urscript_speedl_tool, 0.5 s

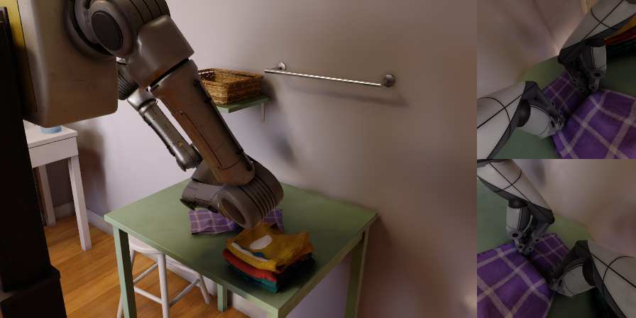R 9 645 1094, -2 100 8, 90 -2 43, 0, tips 18 45 135, 25 57 137, 6 57 135, -11 51 131. L -4 646 1194, 0 100 -9, -98 2 19, 0, tips 18 -49 133, 25 -55 136, 6 -51 133, -11 -52 131. Base. Camera 662, 0 36 93, 100 0 0

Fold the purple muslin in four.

speedl(in_tool([0.003, 0.001, -0.046, 0.00, 0.00, 0.00]), a=5) # right
rq_move(255) # right
set_thumb([0.000, 0.000, 0.000]) # right
set_index([0.000, 0.000, 0.000]) # right
set_middle([0.000, 0.000, 0.000]) # right
set_ring([0.000, 0.000, 0.000]) # right
speedl(in_tool([0.004, 0.001, -0.045, 0.00, 0.00, 0.00]), a=5) # left
rq_move(255) # left
set_thumb([0.000, 0.000, 0.000]) # left
set_index([0.000, 0.000, 0.000]) # left
set_middle([0.000, 0.000, 0.000]) # left
set_ring([0.000, 0.000, 0.000]) # left
set_base([0.000, 0.000, 0.000])
